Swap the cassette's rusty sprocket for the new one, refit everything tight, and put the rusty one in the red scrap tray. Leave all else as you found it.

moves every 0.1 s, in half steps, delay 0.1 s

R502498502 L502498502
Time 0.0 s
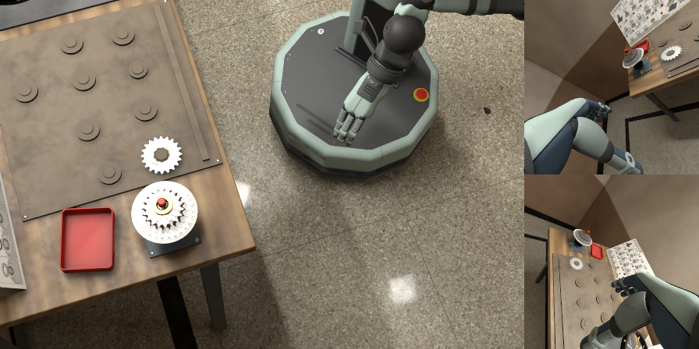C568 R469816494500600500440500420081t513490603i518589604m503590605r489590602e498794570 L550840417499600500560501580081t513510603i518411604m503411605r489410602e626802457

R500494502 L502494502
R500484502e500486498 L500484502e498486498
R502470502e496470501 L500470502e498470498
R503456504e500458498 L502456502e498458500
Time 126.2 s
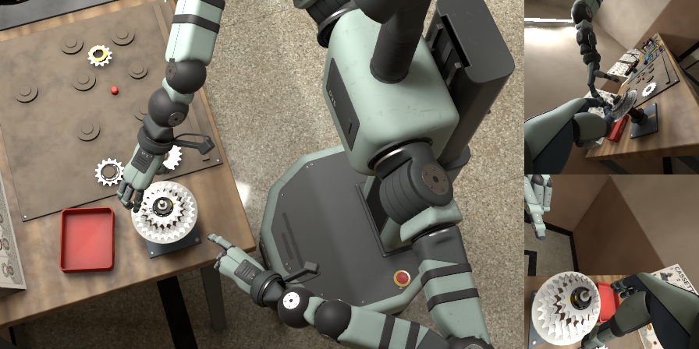C568 R455858385500600500439500421081t512492604i518586605m504586606r489586602e487782469 L490867354462588529569548446000t527435579i524408602m504466554r492468549e590831303

R523500482
R508500497
hold
hold
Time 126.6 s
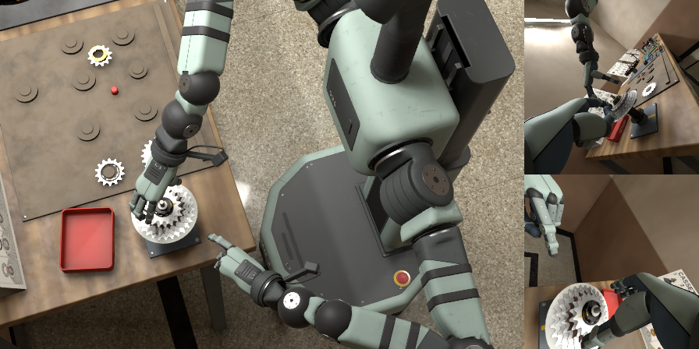C568 R459858381500600500439500421081t512492604i518586605m504586606r489586602e489781464 L490867355462588529569548446000t527435579i524408602m504466554r492468549e590831303

hold
hold
R506516499503500506500 L483500517
R510532498504500510500 L461502533
R508524499503500508500 L448506541
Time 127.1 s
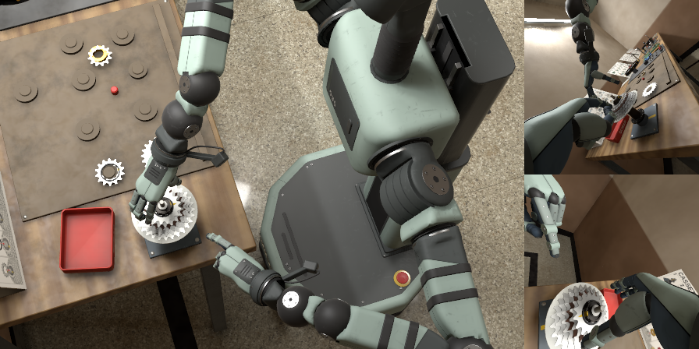C568 R460861381497600501439499421081t512492604i518586605m504586606r489586602e489782461 L488867357462588529569548446000t527435579i524408602m504466554r492468549e584828302

R502506502 L449506545
L458508539
L468514529
L477520522
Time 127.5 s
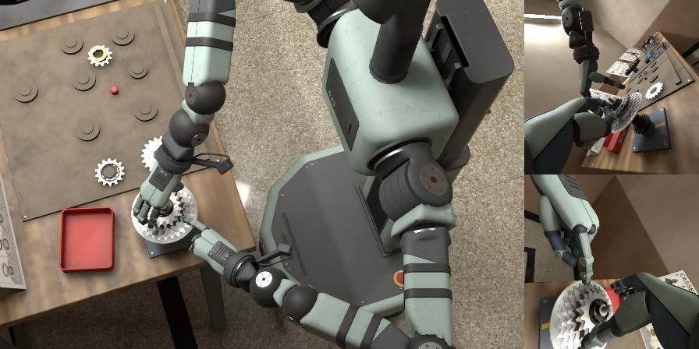C568 R460863381495600502439499421081t512492604i518586605m504586606r489586602e489782460 L477869365462588529570548446000t527435579i524408602m504466554r492468549e569822302

L483520519
L490512512
hold
hold
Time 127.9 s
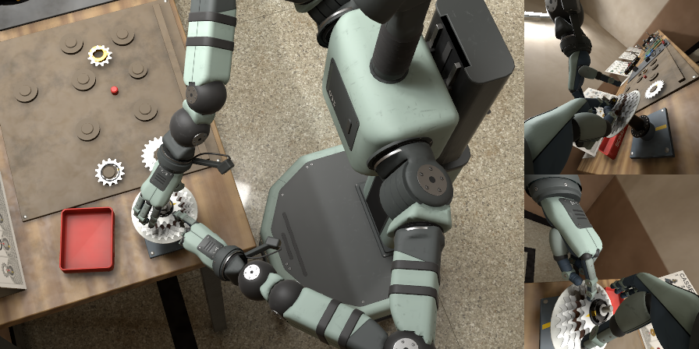C568 R461863381495600502439499421081t512492604i518586605m504586606r489586602e489782460 L473873368462588529570548446000t527435579i524408602m504466554r492468549e564822302

L502498502
hold
L502504502
L502508502
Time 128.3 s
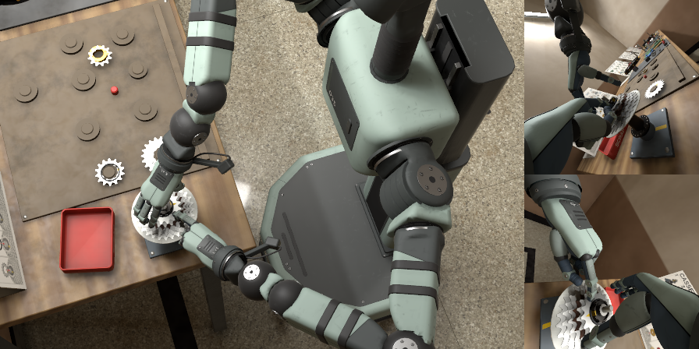C568 R461863381495600502439499421081t512492604i518586605m504586606r489586602e489782460 L473873368462588529569548446000t527435579i524408602m504466554r492468549e564822302

L500508502
L501508504
L503510504
L502512502
